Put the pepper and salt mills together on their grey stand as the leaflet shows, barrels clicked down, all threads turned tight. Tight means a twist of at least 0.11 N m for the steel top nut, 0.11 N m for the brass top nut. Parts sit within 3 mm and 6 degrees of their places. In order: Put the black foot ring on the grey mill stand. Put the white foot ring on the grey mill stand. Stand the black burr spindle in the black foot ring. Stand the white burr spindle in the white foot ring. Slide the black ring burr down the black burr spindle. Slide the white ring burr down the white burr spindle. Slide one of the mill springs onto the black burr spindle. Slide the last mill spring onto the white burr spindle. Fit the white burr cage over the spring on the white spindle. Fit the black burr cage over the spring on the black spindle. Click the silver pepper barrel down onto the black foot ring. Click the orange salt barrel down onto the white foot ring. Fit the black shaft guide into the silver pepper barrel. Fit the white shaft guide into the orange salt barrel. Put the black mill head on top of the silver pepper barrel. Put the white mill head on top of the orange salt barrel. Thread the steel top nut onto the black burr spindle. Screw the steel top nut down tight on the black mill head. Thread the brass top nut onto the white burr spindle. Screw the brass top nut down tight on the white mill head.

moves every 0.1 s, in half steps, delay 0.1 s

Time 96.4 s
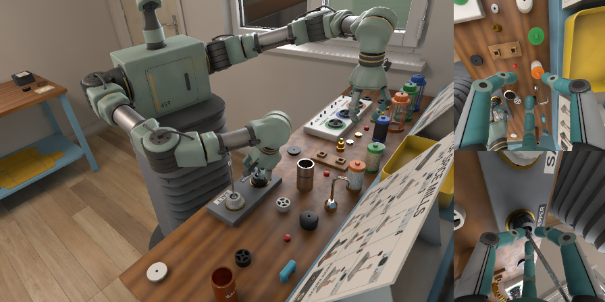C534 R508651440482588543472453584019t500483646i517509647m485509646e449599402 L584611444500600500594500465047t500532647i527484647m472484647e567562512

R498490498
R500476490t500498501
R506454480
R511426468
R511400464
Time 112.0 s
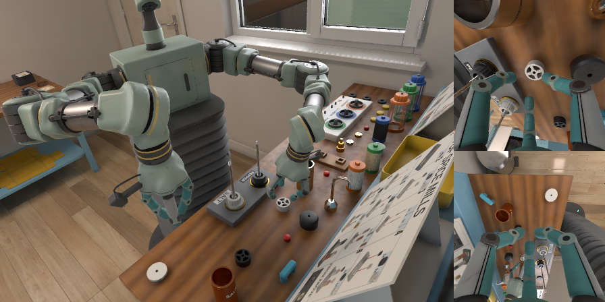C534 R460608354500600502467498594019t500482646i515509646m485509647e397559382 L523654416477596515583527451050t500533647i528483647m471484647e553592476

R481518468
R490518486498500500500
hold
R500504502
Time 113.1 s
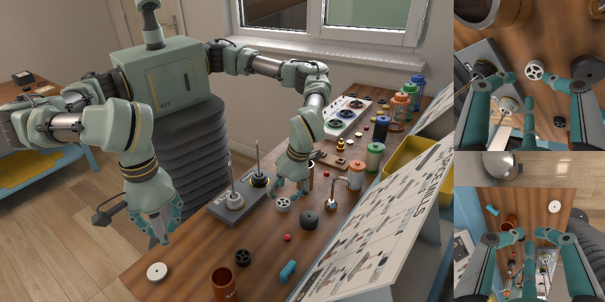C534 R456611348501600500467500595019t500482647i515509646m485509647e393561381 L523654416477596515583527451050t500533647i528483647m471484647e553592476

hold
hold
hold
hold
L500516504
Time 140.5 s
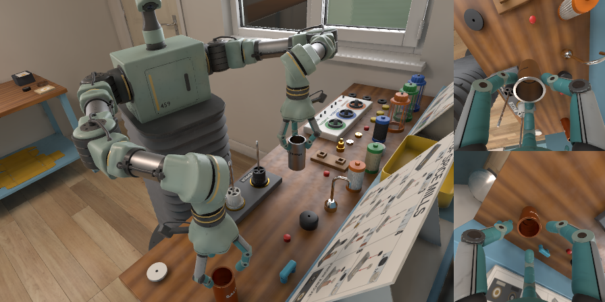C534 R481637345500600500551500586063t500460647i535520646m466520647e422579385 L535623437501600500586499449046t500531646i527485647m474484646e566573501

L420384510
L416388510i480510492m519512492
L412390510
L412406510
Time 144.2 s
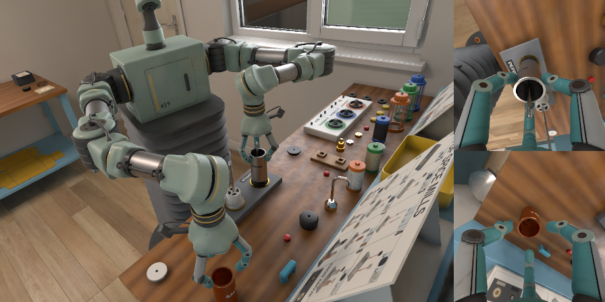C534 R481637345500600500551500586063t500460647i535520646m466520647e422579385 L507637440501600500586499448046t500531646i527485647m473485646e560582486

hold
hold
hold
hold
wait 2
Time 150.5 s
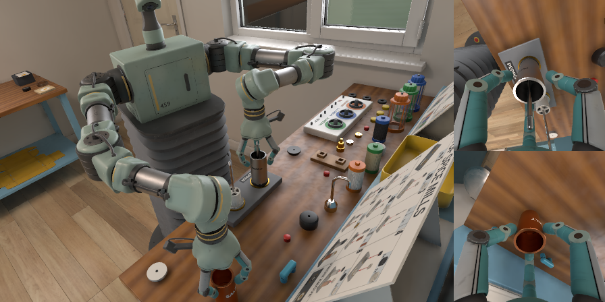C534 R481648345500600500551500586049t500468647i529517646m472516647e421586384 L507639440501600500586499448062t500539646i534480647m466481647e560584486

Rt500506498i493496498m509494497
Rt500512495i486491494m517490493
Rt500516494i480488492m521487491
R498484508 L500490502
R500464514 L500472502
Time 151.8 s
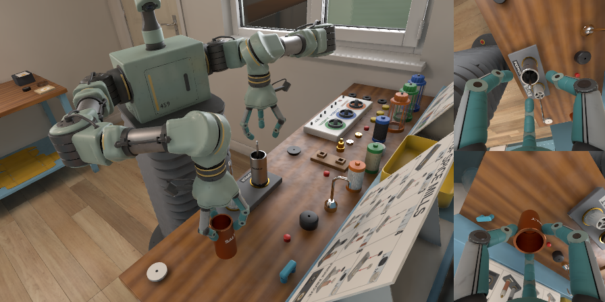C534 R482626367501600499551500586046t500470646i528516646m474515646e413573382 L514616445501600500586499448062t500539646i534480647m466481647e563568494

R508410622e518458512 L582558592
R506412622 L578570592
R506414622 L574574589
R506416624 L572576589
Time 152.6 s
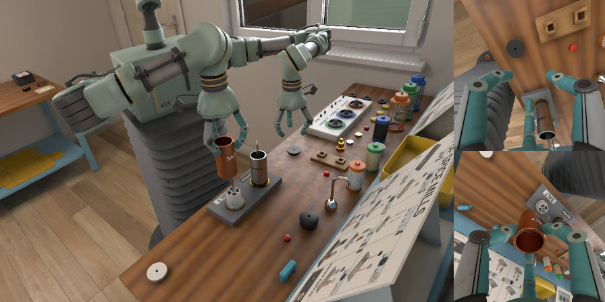C534 R486599406500600499551501586046t500470646i528516646m474515646e420558388 L540637474500600500586500448062t500539646i534480647m466481647e571581537

R499496554 L513590562
R497508528 L497576544
R498510512 L489554528
L490536514
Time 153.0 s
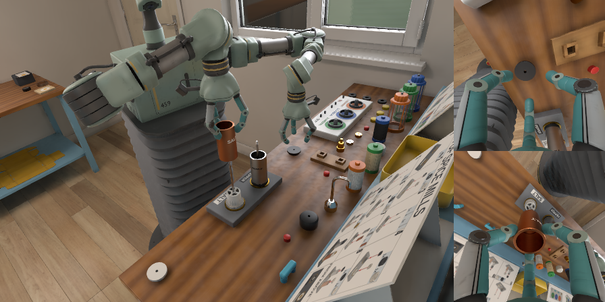C534 R487597417500600499551501586046t500470646i528516646m474515646e424557390 L544652485500600500586500448062t500539646i534480647m466481647e569587550

L494520506
hold
hold
L498498502
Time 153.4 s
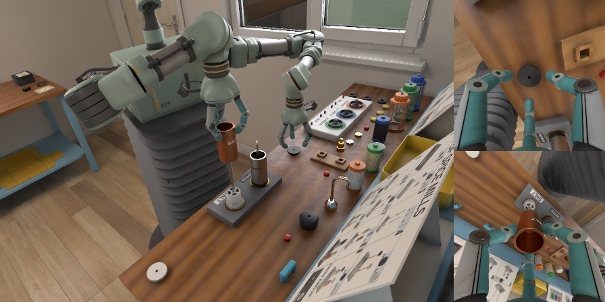C534 R487598418500600500551500586046t500470646i528516646m474515646e425558390 L543658486500600500586500448062t500539646i534480647m466481647e568589551

R496498500
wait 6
R496498498
hold
hold
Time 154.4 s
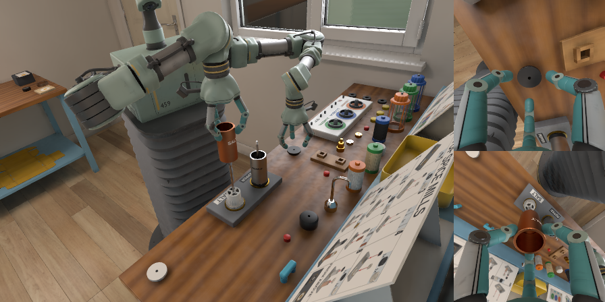C534 R487598417500600500551500586046t500470646i528516646m474515646e425558390 L543658486500600500586500448062t500539646i534480647m466481647e568589551

hold
R498496502
hold
R498510502
R496534502
R496566500
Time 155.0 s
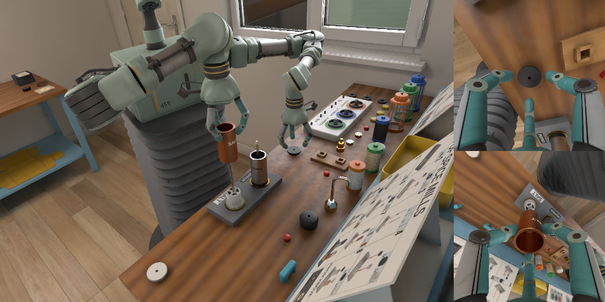C534 R487599417500600499551500586046t500470646i528516646m474515646e425558390 L543658486501600500586499448062t500539646i534480647m466481647e568589551

R496592500
R496604500
R496606502
R496596502502500500500i481490492m519487491
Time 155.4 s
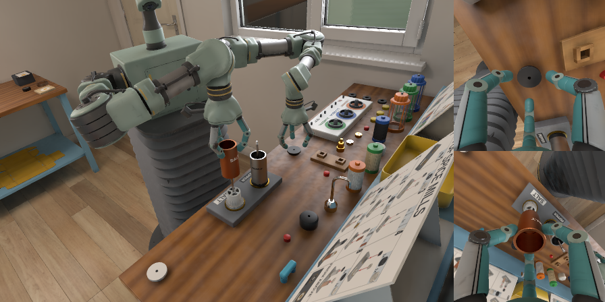C534 R487614417500600500551500586046t500470646i528516646m474515646e425568387 L543658486501600500586500448062t500539646i534480647m466481647e568589551

R498580502
R498564502e500558496
R496548502
R496538502
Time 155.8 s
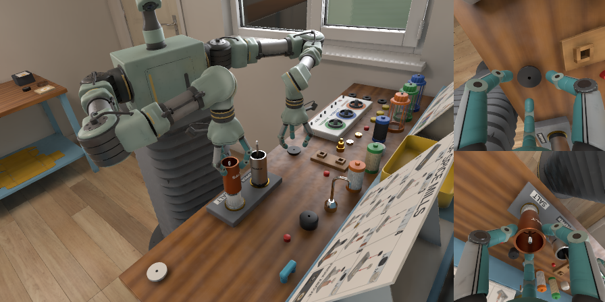C534 R487627417500600500551500586046t500470646i527516646m473515646e425579386 L543658486501600500586500448062t500539646i534480647m466481647e568589551

R498532500
R498530500
R498530500
R496530502
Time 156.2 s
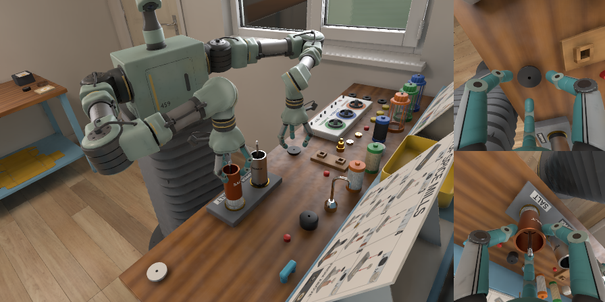C534 R487633417500600500551500586046t500470646i527516646m473515646e425584386 L543658486501600500586500448062t500539646i534480647m466481647e568589551

R496532502
R496526502
R498516500
hold
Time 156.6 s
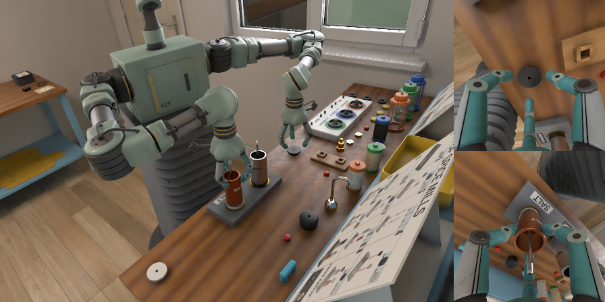C534 R487639417500600500551500586046t500470646i527516646m473515646e424588386 L543658486501600500586500449062t500539646i534480647m466481647e568589551

Rm520489492
hold
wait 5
R496504500t500525489i470482483m532481482
R496508500t500538479i457474467m544474465
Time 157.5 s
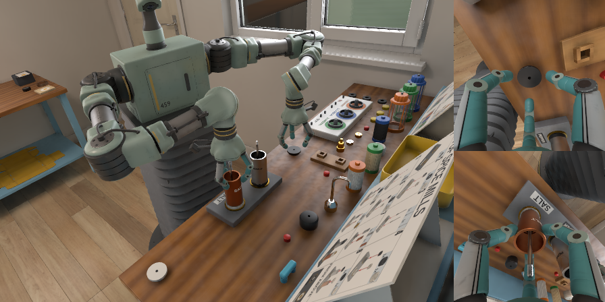C534 R487639417500600500551500586045t500470646i527516646m473515646e424588386 L543658486501600500586500448062t500539646i534480647m466481647e568589551

R496514500t500540476i455473463m547473461
R496522502m546473461
R496530502
R496536502m546472461
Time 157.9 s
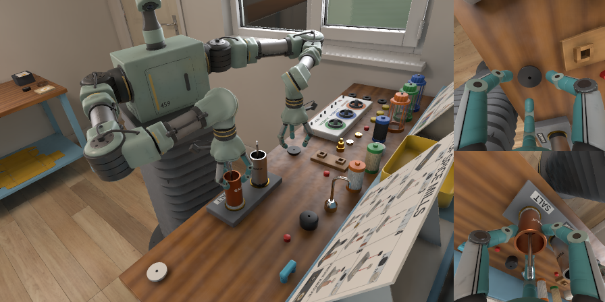C534 R487640417501600500552500586044t500471645i527515645m474516646e424589386 L543658486501600500586499449062t500539646i534480647m466481647e568589551

hold
R498534500
hold
hold
hold
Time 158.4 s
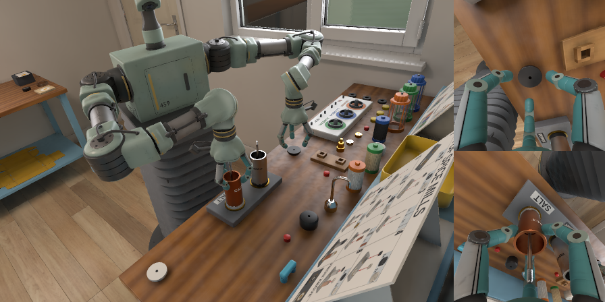C534 R487640417501600500552500586044t500471645i527515644m475515645e424589386 L543658487501600500586499448062t500539646i534480647m466481647e568589551

R496522500t500534481i459477472m542475469
R496512500t500529486i464480479m536478477
R496502500t500524490i470484485m531481483
R496494500t500521492i473485488m528483486
R496490500500500500500t500519493i475487489m525485488
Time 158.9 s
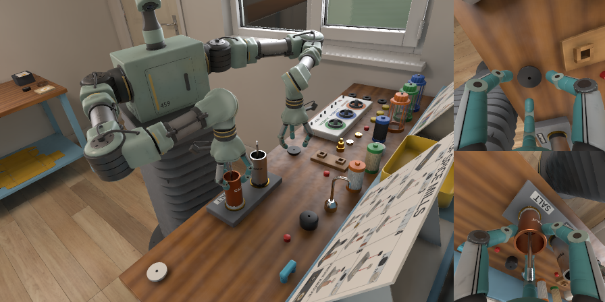C534 R487640417500600500552500586045t500470645i528515645m474515646e424589386 L544658486500600500586500448062t500539646i534480647m466481647e568589551

R496488502t500518494i476487490m524486489
Rt500518494i477489491m522486490
Rt500517494i479489491m522487490
Ri479490492m521487490
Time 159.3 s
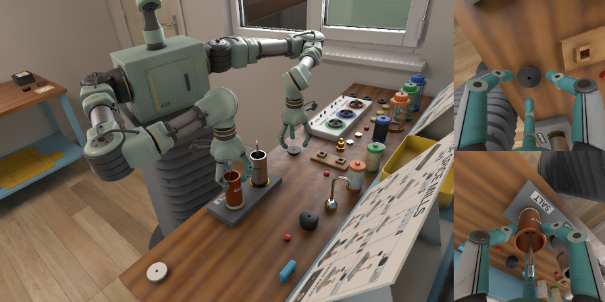C534 R487639417501600500552500586045t500470646i528515646m474515646e424588386 L544658486500600500586500449062t500539646i534480647m466481647e568589551

Rt500516494i480490492
R498496500m521488491
R498496500m520488491
Ri481490492
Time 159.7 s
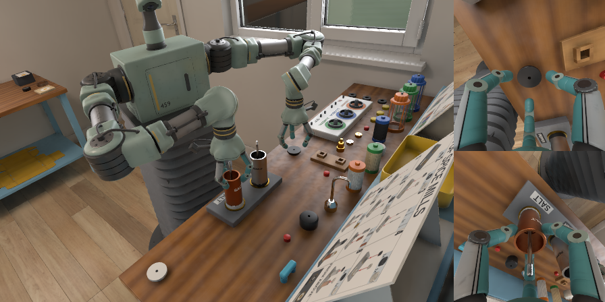C534 R487639417501600500552500586045t500470646i528515646m474516646e424588386 L543658486501600500586499448062t500539646i534480647m466481647e568589551

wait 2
R498500500
R498504500
R496506500
R496502502
hold
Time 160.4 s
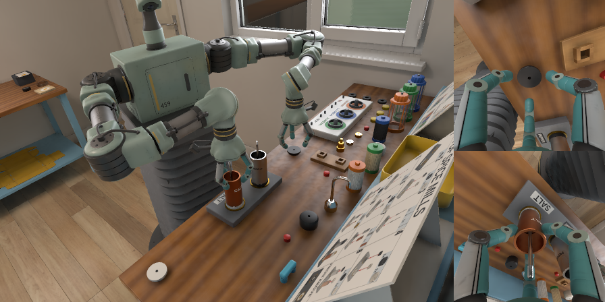C534 R487639417500600500552500586045t500470646i528515646m474516646e424589386 L543658486501600500586500448062t500539646i534480647m466481647e568589551

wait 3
Rt500515495i481490493
hold
hold
R498500500t500508498i490495497m510494497 L496518500
Rt500501500i499500500m501500500 L496536498
Rt500499500i501501500m499501500 L496546500500500502500
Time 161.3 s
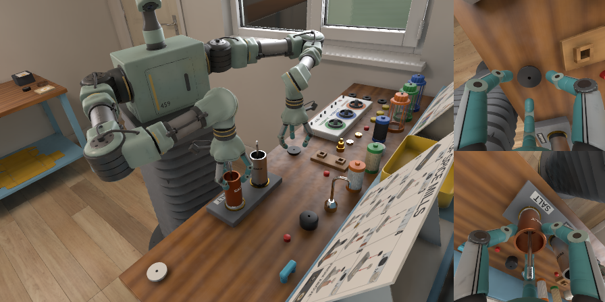C534 R487639417501600500552500586046t500469646i528515646m474515646e424589386 L543658486501600500586499449062t500539646i534480647m466481647e568589551

Rt500498500i502501500m498501500 L496540500
Rt500497500i503502500m497502500 L498526500
Rt500495500i504503500m494503500 L498512500
Rt500495500
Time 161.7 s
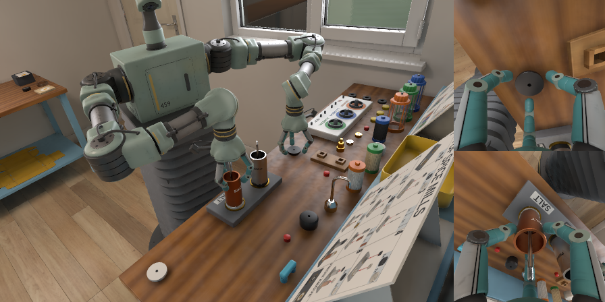C534 R487640417500600500552500586052t500466647i531517646m471517647e424589386 L543665486500600500586500449062t500539646i534480647m466481647e568592550

hold
Ri500501500
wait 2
Rt500499500i501500500 Lt500496500i495503500m504502500
hold
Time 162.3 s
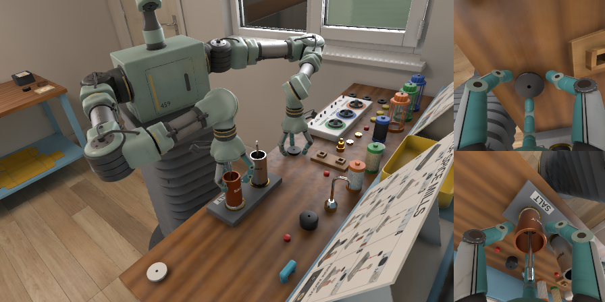C534 R487640417500600500552500586061t500461647i534519646m466520647e424589386 L543666486500600500586500449062t500539646i534480647m466481647e568592550

Lt500495500i495503500m504502500
Lt500496500i495503500m504502500
Lt500496500i495503500m504502500
Lt500496500i495503500m504502500
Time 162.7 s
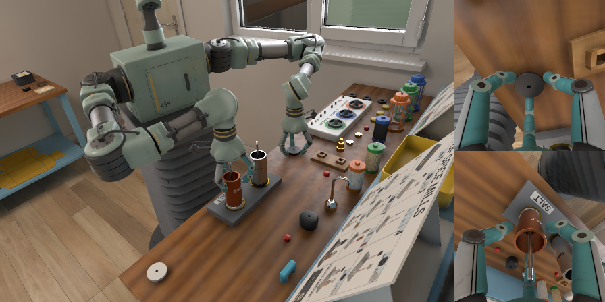C534 R487640417500600500552500586062t500461647i534519646m466520647e424589386 L543666486500600500586500449051t500534646i528484647m471483646e568592550

Lt500499500i498501499m501501500
Lt500496499i494504497m506504498
Lt500492497i488507495m511507496
Lt500489496i486508494m515508494
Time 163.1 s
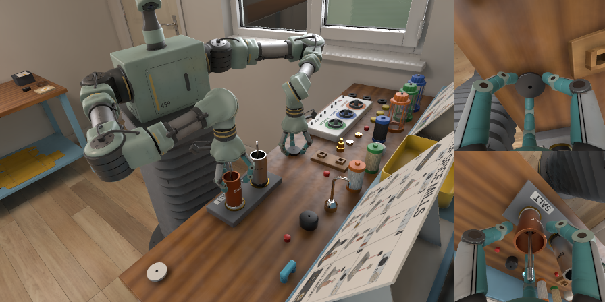C534 R487640417500600500552500586062t500461647i534519646m466520647e424589386 L543666486500600500586500449047t500532647i526485646m472484647e568592550

R496488502 L496486498m514507495
R496470502 L494466494
R496440500 L488442476
R494410496 L477422454m513508495
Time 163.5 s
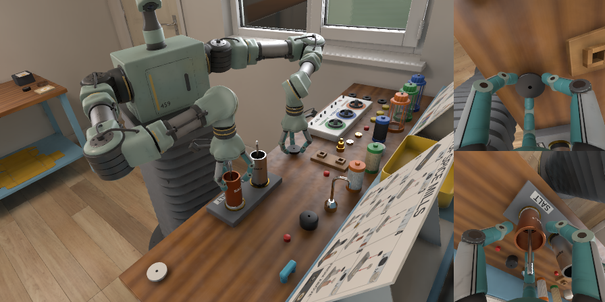C534 R487637417500600500552500586062t500461647i534519646m466520647e424588386 L543663485500600500586500449045t500531646i525485646m473484646e568592550

R480396482 L463408433
R457404457 L451400423
R431436433 L442398421e512458384
R414482416 L436398421
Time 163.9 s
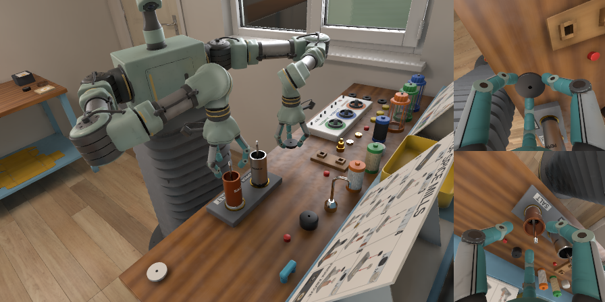C534 R483622413501600500552500586062t500461647i534519646m466520647e421577385 L538649475500600500586500449045t500531646i525485646m473485646e570588539

R408520408 L431398423
R406546408 L431400425
R408556408 L429400427
R408562408 L429402427
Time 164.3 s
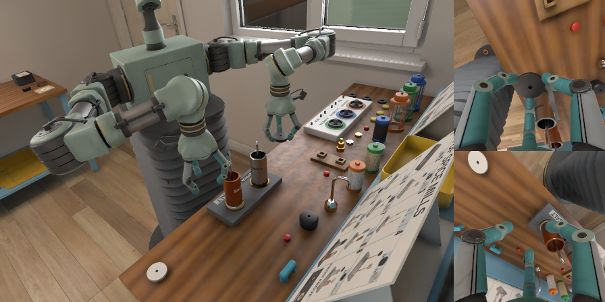C534 R469625398501600500552499586062t500461647i534519646m466520647e404577380 L527633462500600500586500449045t500531646i525485646m473485646e570580520

R408562408 L427402425
R408562408 L425404425
R408564408 L425412425
R408566408 L429422429
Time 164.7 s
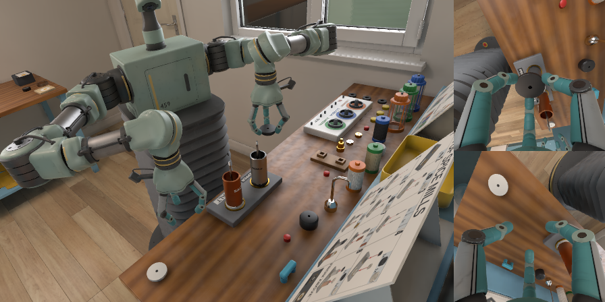C534 R454636383501600500551499586062t500461647i534519646m466520647e385582378 L515617450500600500586500449045t500531646i525485646m473485646e565571501

R414570414 L441444439
R420576420 L455470455
R435574437498500502500 L471494471
R455568455 L484506486
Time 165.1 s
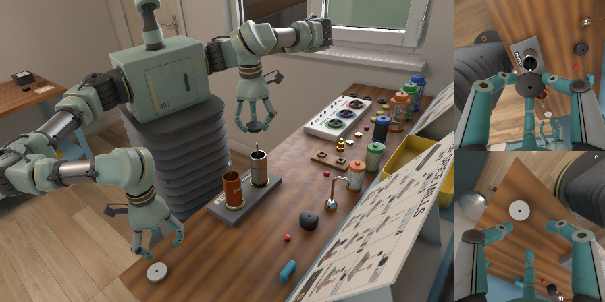C534 R440648369501600501552499586062t500461647i534519646m466520647e371588380 L506609440500600500586500449045t500531646i525485646m473485646e558563487

R474552476 L494510496
R488536490
R496520498
R498510502
